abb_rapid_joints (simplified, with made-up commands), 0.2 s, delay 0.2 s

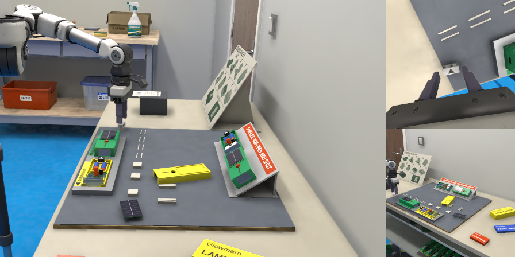R joints -101 102 100 127 86 75 -16, 538 241 876, 0 0 -100, -15 -99 0, 51. Torso joints 641. Base. Camera 695 -1172 1346, 6 94 -33, 100 -5 5
MoveAbsJ [-101.2,101.8,99.7,127.2,86.2,75.0,-15.7], v10, fine, tool0;
g_MoveTo 50.7;
Set_torso [641.5];
Set_base [0.0,0.0,0.0];

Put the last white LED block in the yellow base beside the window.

MoveAbsJ [-101.0,101.6,100.2,127.3,86.8,74.8,-16.2], v10, fine, tool0;
